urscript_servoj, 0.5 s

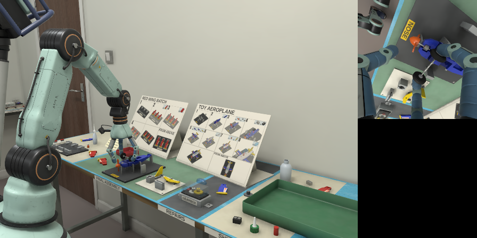R joints -16 4 118 -5 46 20, 364 101 85, 1 -1 -100, 100 -1 1, 71, tips 0 -42 146, 38 21 146, -39 21 147. Torso joints 149. Base. Camera -391 -948 518, 71 67 -21, 69 -73 -2
servoj([-0.2792, 0.0751, 2.0613, -0.0957, 0.8107, 0.3529])
rq_move(128)
set_thumb([0.000, -0.042, 0.146])
set_index([0.038, 0.021, 0.146])
set_middle([-0.039, 0.021, 0.147])
set_torso([0.149])
set_base([0.000, 0.000, 0.0000])

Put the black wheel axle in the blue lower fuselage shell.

servoj([-0.3177, 0.1199, 2.0565, -0.0963, 0.7709, 0.3936])
rq_move(155)
set_thumb([0.000, -0.042, 0.147])
set_index([0.026, 0.020, 0.144])
set_middle([-0.026, 0.020, 0.145])
